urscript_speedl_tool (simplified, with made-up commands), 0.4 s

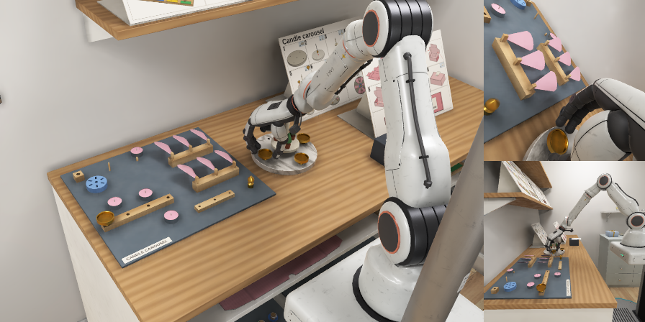R 105 843 1181, 4 99 14, -89 -3 46, 45, tips 21 32 177, 34 99 178, 9 99 178, -14 61 80, -31 59 73. Base. Camera 898, 2 60 80, 100 -4 0

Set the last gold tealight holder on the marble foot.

speedl(in_tool([0.078, 0.049, -0.078, -0.01, 0.02, -0.08]), a=5)
rq_move(152)
set_thumb([0.002, -0.001, 0.000])
set_index([0.000, 0.004, 0.000])
set_middle([0.000, 0.004, 0.000])
set_ring([0.000, -0.006, 0.016])
set_little([0.002, -0.007, 0.023])
set_base([0.000, 0.000, 0.000])
